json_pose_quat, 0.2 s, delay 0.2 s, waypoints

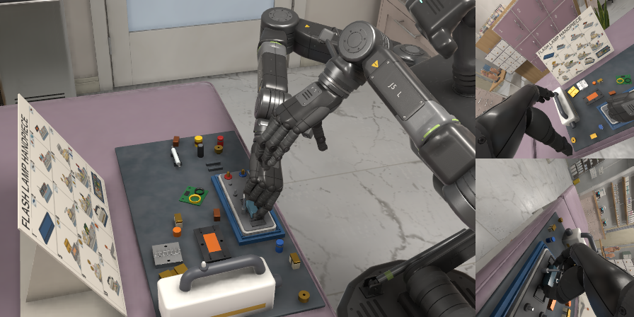R 524 -83 53, 42 -2 -91, 4 100 0, 26, tips 15 17 125, 15 71 125, 6 45 62, -10 42 56, -22 41 51. L 517 61 303, 0 0 -100, -100 0 0, 96, tips 15 12 123, 21 -106 124, 4 -106 125, -13 -107 122, -28 -104 102. Camera 922 867 950, -28 -75 -60, -94 33 3
{"right": {"position": [0.524, -0.083, 0.053], "rotation": [0.214, 0.022, 0.977, -0.004], "gripper": 0.026, "thumb": [0.015, 0.017, 0.125], "index": [0.015, 0.071, 0.125], "middle": [0.006, 0.045, 0.062], "ring": [-0.010, 0.042, 0.056], "little": [-0.022, 0.041, 0.051]}, "left": {"position": [0.517, 0.061, 0.303], "rotation": [0.001, 0.707, -0.707, -0.001], "gripper": 0.096, "thumb": [0.015, 0.012, 0.123], "index": [0.021, -0.106, 0.124], "middle": [0.004, -0.106, 0.125], "ring": [-0.013, -0.107, 0.122], "little": [-0.028, -0.104, 0.102]}}

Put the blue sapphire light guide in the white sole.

{"right": {"position": [0.523, -0.085, 0.053], "rotation": [0.215, 0.018, 0.976, -0.004], "gripper": 0.035, "thumb": [0.015, 0.010, 0.125], "index": [0.015, 0.081, 0.126], "middle": [0.006, 0.044, 0.064], "ring": [-0.010, 0.041, 0.058], "little": [-0.022, 0.041, 0.053]}, "left": {"position": [0.517, 0.061, 0.304]}}
